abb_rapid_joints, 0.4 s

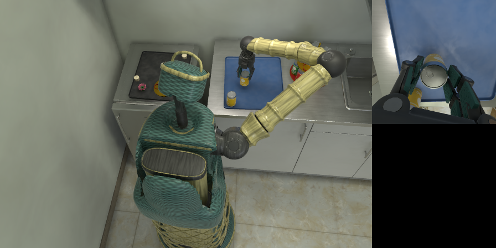R joints 133 45 44 120 -70 -66 69, 635 -218 118, 0 0 -100, -20 -98 0, 51. Torso joints 654. Base. Camera -691 -262 1602, 52 18 -83, 21 -98 -8
MoveAbsJ [132.8,45.4,43.7,119.5,-69.8,-66.2,69.1], vmax, fine, tool0;
g_MoveTo 51.5;
Set_torso [653.6];
Set_base [0.0,0.0,0.0];

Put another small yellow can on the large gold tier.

MoveAbsJ [136.4,49.9,41.7,112.6,-66.8,-71.6,70.8], vmax, fine, tool0;
g_MoveTo 41.5;
